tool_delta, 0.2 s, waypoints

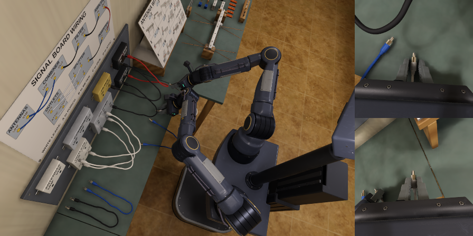R 151 1123 698, -62 78 12, 54 31 79, 13. L 85 1168 560, -57 82 0, 1 0 100, 21. Base. Camera 1985, 14 91 40, 99 -15 0

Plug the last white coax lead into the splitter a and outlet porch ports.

R500500500500500500487 L500500500500500500479 B500500500
